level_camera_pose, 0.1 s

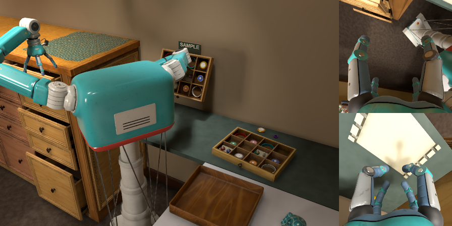R -209 920 1671, 0 100 -1, -77 0 63, 42, tips 0 -28 124, 28 0 123, 0 28 123, -28 0 123. L -658 560 1437, 1 100 0, 88 0 48, 126, tips 0 73 123, 73 0 123, 0 -73 123, -73 0 123. Base. Camera 1021, -1 50 87, 100 2 0
R448730668500600499423500563042t500500500i500500500m500500500r500500500 L336640609501600500588500548126t500500500i500500500m500500500r500500500 B500500500

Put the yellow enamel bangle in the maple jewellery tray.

R448730668500600499423501564042 L336640609500600500588500548126 B500502485
